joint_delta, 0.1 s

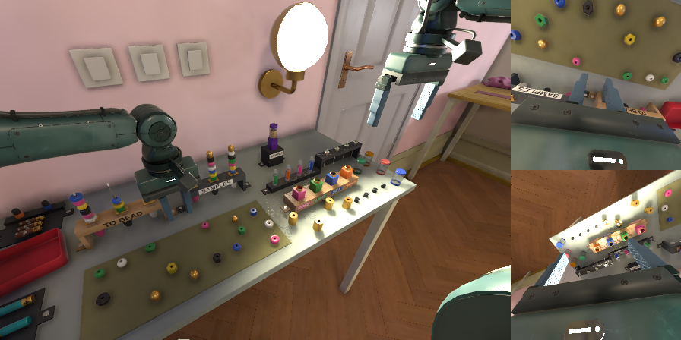R joints -23 126 27 82 -57 94 -171, 439 -444 1032, 0 0 -100, 0 100 0, 110. L joints 104 17 -106 87 104 -79 80, 482 39 849, 0 -1 -100, -25 97 -1, 32. Torso joints 265. Base. Camera 113 -26 1208, 77 -24 -59, -30 -96 0

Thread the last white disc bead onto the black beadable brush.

L488414500451506511534501 B500500500
